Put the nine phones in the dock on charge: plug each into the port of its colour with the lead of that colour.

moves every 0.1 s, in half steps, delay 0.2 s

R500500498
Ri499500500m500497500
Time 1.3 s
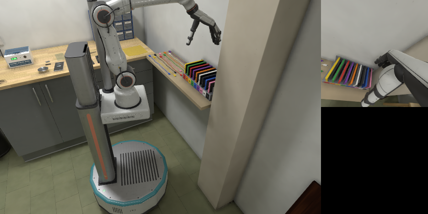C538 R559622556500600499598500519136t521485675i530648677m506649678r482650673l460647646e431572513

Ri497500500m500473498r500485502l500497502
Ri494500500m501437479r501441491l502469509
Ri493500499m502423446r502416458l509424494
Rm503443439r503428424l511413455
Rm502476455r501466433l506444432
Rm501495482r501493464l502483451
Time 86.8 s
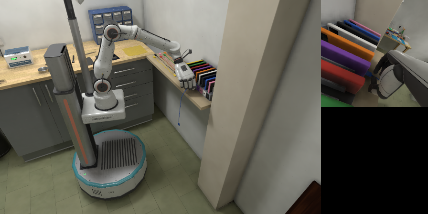C538 R549707560518598505539498408002t525549655i526584657m509562605r486557594l470555585e427607561

Rt500504500i501495500
Rt500504500i500495500
Rt500504500i500496500
Rt500504500
Rt500505500
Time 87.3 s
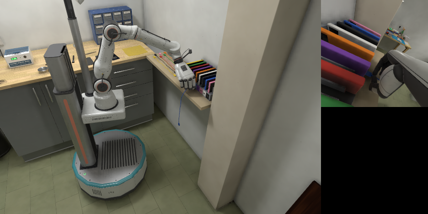C538 R549707560518598505539498408000t525554655i527576657m509562605r486557594l470555585e427607561

Rt500501499
Rt500503497i501495497m500500498r500500498l500500499
R500498500t500504497i501494497m500499495r500500496l501500496
R502496500t501504498r500500496
R506494502t501505498i501494497m500500495r500500496l501501496
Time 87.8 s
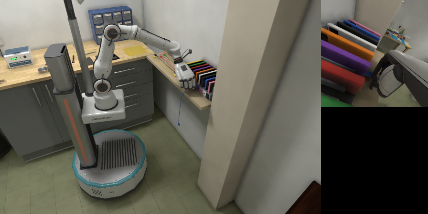C538 R549707560518598505539498408000t524556655i526575658m509562605r486557593l470555585e427607561

R510496505t501506497m500500495r500500496l501501496
R513496507i501493496r500501496
R515496507t502507497m500500496r500501496l501501497
R517496507i502492496m500500496r500501496l500501497
R517496509t503508496m500501496r500501496l500501497
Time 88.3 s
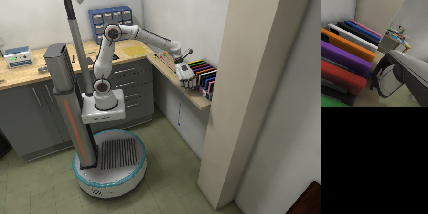C538 R550707561517598505539498408000t523556655i526574657m510561597r486557587l470556578e429608561

R513498509t503509496i502491495
Rt503510495m500501498r499502498l500501498
R513498507500498500500i501490494m500502498r499502498
hold
Rm500501498r500502498l500501499
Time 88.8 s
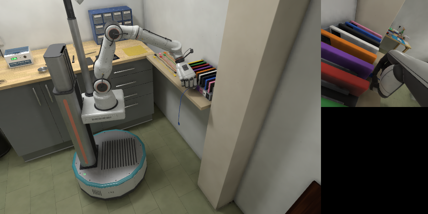C538 R551706561518598506539498408000t522556655i527574657m510562592r486559582l470558574e430608562

hold
hold
R506500503t503507496i501493496m499500501r500499501l500500501
R498500500t503499498i500502498m499500503r500499502l501499502
R494500498t502491500i499512499m499498509r500498507l501498506
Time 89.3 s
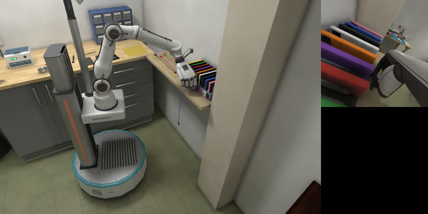C538 R551706561518598506539498408000t522556655i526574657m510564589r486561580l469559573e430608562

R496498498t501488501i498514500m500498514r500497511l501498507
R498496498t500490501i498513501
R498494498i499505501m500500507r500499506
R496490498i500501500r500500503l500500502
R494484498t500501500i500498500l500500502
